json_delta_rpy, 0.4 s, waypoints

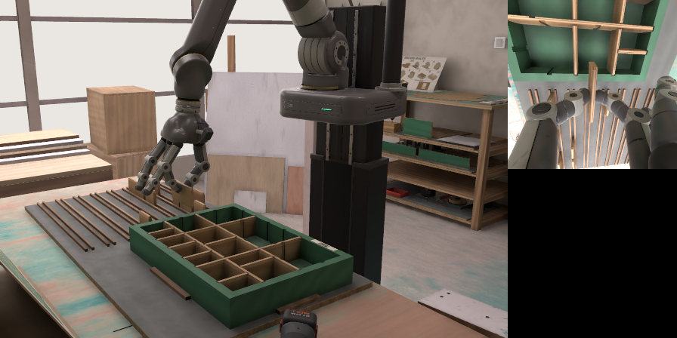R 549 -57 151, 12 -2 -99, 97 -20 12, 2, tips 0 -14 175, 30 106 172, 0 12 177, -30 96 176. Base. Camera 1335 907 502, -71 -66 -25, -68 73 0

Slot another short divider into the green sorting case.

{"arm": {"position": {"x": 25.4, "y": 54.5, "z": -10.5}, "rotation": {"roll": 0.0, "pitch": 0.5, "yaw": -0.4}, "grip": 0.00, "thumb": {"thumb_x": 0.0, "thumb_y": 24.7, "thumb_z": -13.1}, "index": {"index_x": 0.0, "index_y": 2.7, "index_z": -1.7}, "middle": {"middle_x": 0.0, "middle_y": -36.9, "middle_z": -23.1}, "ring": {"ring_x": 0.0, "ring_y": -1.7, "ring_z": 1.0}}, "base": {"forward": 0.0, "left": 0.0, "turn_left": -0.1}}
